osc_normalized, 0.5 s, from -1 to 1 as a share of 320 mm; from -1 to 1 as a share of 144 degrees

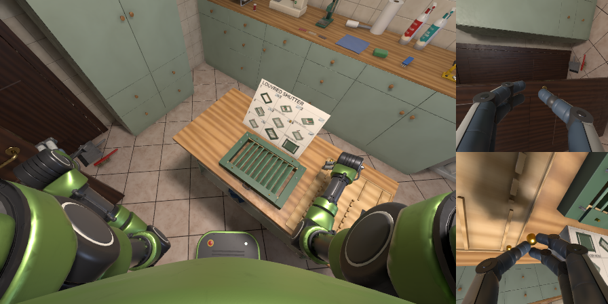R 489 -517 98, 43 9 -90, 21 96 19, 1, tips 0 -11 144, 12 14 146, -12 1 144. L 391 589 423, 64 72 -26, -20 -17 -96, 20, tips 0 19 146, 12 -18 147, -12 -18 147. Base. Camera 99 1 931, 49 1 -87, 2 -100 0

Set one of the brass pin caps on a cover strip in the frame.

[0.012, 0.456, 0.000, 0.001, 0.000, 0.091, 1.00, 0.000, 0.000, 0.000, 0.000, 0.000, 0.000, 0.000, 0.000, 0.000, 0.000, 0.001, 0.000, 0.000, 0.000, 0.000, 0.68, 0.000, 0.000, 0.000, 0.000, 0.000, 0.000, 0.000, 0.000, 0.000, 0.000, 0.000, 0.000]
